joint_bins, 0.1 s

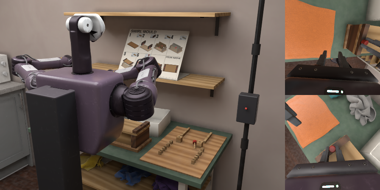R joints 104 -16 -112 70 -46 4 -52, 499 255 1000, 27 39 -88, 82 -57 0, 20. L joints 118 71 -121 88 -81 23 -76, 470 409 1023, -1 -26 -97, -4 -96 26, 38. Torso joints 777. Base. Camera -697 -656 1588, 84 46 -30, 48 -88 0

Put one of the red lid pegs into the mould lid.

127 128 127 127 128 128 128 0 128 128 128 128 128 128 128 87 128 128 128 128
